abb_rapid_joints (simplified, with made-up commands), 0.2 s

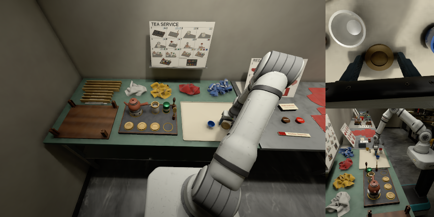R joints 32 52 104 1 24 -17, 501 -277 21, 0 1 -100, 27 96 1, 70. Torso joints 581. Base. Camera 0 152 806, 63 1 -78, 2 -100 0
MoveAbsJ [32.3,51.9,104.4,0.6,23.9,-17.5], v10, fine, tool0;
g_MoveTo 70.1;
Set_torso [580.7];
Set_base [0.0,0.0,0.0];

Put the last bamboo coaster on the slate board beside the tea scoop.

MoveAbsJ [32.3,51.9,104.4,0.7,23.9,-17.6], v10, fine, tool0;
g_MoveTo 49.7;
Set_base [0.2,0.0,0.0];
